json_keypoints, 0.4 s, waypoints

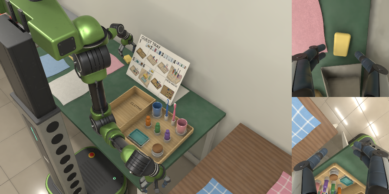R 63 -595 152, 0 0 -100, -82 57 0, 65, tips 0 -42 146, 12 41 147, -12 41 147. L 687 286 72, 0 0 -100, 97 -24 0, 74, tips 0 46 146, 12 -44 147, -12 -45 147. Base. Camera -362 -972 1312, 49 49 -72, 72 -70 0
{"right": {"points": [63.7, -595.0, 271.7, 98.4, -619.5, 151.7, 28.3, -570.7, 151.8], "thumb": [0.0, -41.7, 145.6], "index": [11.5, 41.0, 146.9], "middle": [-11.5, 40.7, 146.7]}, "left": {"points": [686.9, 285.1, 192.4, 732.1, 274.5, 72.2, 641.0, 296.5, 72.5], "thumb": [0.0, 46.0, 145.8], "index": [11.5, -44.5, 146.8], "middle": [-11.5, -45.2, 146.8]}, "base": [0.0, 0.0, 0.000]}

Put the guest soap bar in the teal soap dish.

{"right": {"points": [64.2, -595.0, 271.7, 99.1, -619.7, 151.6, 28.4, -570.5, 151.8], "thumb": [0.0, -42.2, 145.6], "index": [11.5, 41.6, 146.9], "middle": [-11.5, 41.0, 146.7]}, "left": {"points": [687.2, 285.1, 186.3, 732.1, 274.7, 66.3, 642.1, 296.5, 66.4], "thumb": [0.0, 44.1, 145.8], "index": [11.5, -43.1, 146.9], "middle": [-11.5, -43.9, 146.8]}, "base": [-0.1, 0.1, 0.000]}
